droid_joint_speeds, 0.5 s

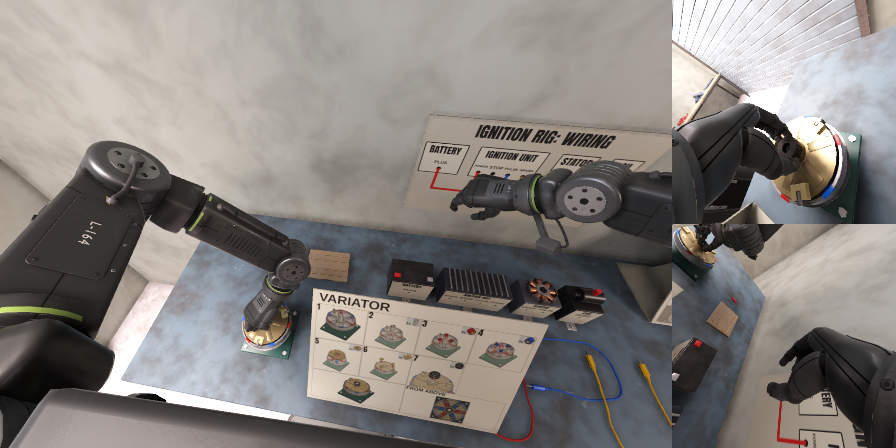R joints 109 68 -122 116 95 -26 -35, 512 -209 332, 38 0 -92, 32 94 13, 16, tips 13 19 104, 13 59 106, 5 36 62, -9 34 55, -18 33 50. L joints 85 26 -136 104 95 -76 -149, 326 204 102, -1 0 -100, 72 -69 -1, 25, tips 13 -20 104, 20 -58 105, 5 -57 105, -8 -35 47, -18 -34 43. Torso joints 925. Base. Camera 129 8 739, 62 8 -78, 12 -99 0

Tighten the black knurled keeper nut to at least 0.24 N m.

[0.00, 0.00, 0.00, 0.00, 0.00, 0.00, 0.00, 0.79, 0.000, 0.000, 0.000, 0.000, 0.000, 0.000, 0.000, 0.000, 0.000, 0.000, 0.000, 0.000, 0.000, 0.000, 0.000, -0.02, 0.09, 0.06, -0.05, 0.14, 0.04, 0.13, 0.60, -0.002, 0.026, 0.004, 0.003, -0.022, 0.003, 0.000, -0.019, 0.004, 0.000, 0.002, 0.000, 0.000, 0.000, 0.000, 0.000, 0.000, 0.000, 0.000]
